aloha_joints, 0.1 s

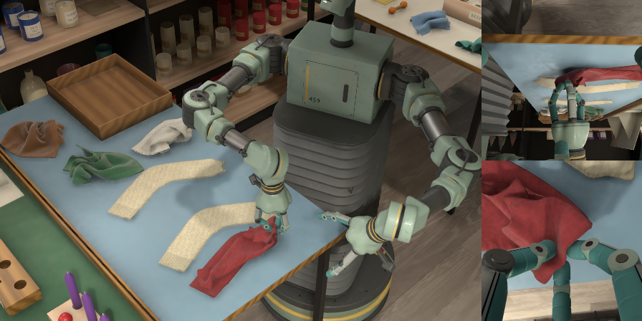R joints 92 13 -94 88 -117 101 101, 501 6 57, -4 5 -100, -53 85 7, 12, tips 0 -14 147, 12 7 145, -12 7 146. L joints 89 39 -80 62 -97 117 -3, 564 209 147, -22 -57 -79, 95 6 -30, 142, tips 0 82 147, 71 -41 146, -71 -41 147. Torso joints 276. Base. Camera 1600 472 1315, -68 -35 -65, -44 90 -2
[1.554, 0.674, -1.392, 1.079, -1.687, 2.040, -0.054, 1.00, 0.000, 0.082, 0.147, 0.071, -0.041, 0.146, -0.071, -0.041, 0.147, 1.607, 0.220, -1.641, 1.527, -2.033, 1.767, 1.767, 0.08, 0.000, -0.014, 0.147, 0.012, 0.007, 0.145, -0.012, 0.007, 0.146, 0.276, 0.000, 0.000, 0.000]

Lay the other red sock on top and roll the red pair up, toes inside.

[1.554, 0.674, -1.392, 1.079, -1.687, 2.040, -0.054, 1.00, 0.000, 0.082, 0.147, 0.071, -0.041, 0.146, -0.071, -0.041, 0.147, 1.561, 0.279, -1.565, 1.490, -1.941, 1.736, 1.679, 0.08, 0.000, -0.014, 0.147, 0.012, 0.007, 0.146, -0.012, 0.007, 0.146, 0.276, 0.000, 0.000, 0.000]
